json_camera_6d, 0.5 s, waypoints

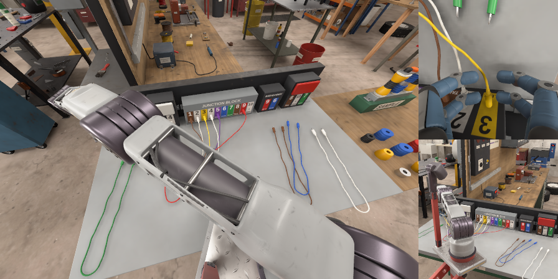R -419 -11 679, 15 46 88, -97 26 3, 25, tips 19 -21 131, 18 20 130, -18 20 130, -18 -20 130. Base. Head 16 55. Camera 594, 0 -57 -82
{"arm": {"position": [-0.419, -0.011, 0.679], "rotation": [0.214, 0.850, -0.482, -0.965, 0.260, 0.030], "gripper": 0.025, "thumb": [0.019, -0.021, 0.131], "index": [0.018, 0.020, 0.130], "middle": [-0.018, 0.020, 0.130], "ring": [-0.018, -0.020, 0.130]}, "base": [0.000, 0.000, 0.000], "head": [0.282, 0.962]}

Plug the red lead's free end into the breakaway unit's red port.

{"arm": {"position": [-0.402, -0.016, 0.639], "rotation": [0.206, 0.850, -0.485, -0.968, 0.251, 0.029], "gripper": 0.023, "thumb": [0.018, -0.020, 0.131], "index": [0.018, 0.020, 0.131], "middle": [-0.018, 0.020, 0.131], "ring": [-0.018, -0.019, 0.131]}, "base": [0.000, 0.000, 0.000], "head": [0.282, 0.962]}
